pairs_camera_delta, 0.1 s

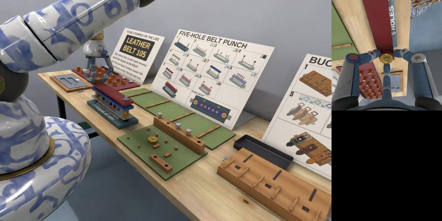R -271 -127 816, -10 89 44, -99 -6 -11, 35, tips 0 -25 146, 22 13 146, -22 13 146. Base. Camera 386, 10 -89 -44

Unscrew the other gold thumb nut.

position x=+0 y=-1 z=+0 rotation rx=-3.1 ry=+25.6 rz=+13.2 grip=+2 thumb thumb_x=+0 thumb_y=-1 thumb_z=+1 index index_x=+1 index_y=+0 index_z=+0 middle middle_x=-1 middle_y=+0 middle_z=+0 | base forward=+0 left=+0 turn_left=+0.0
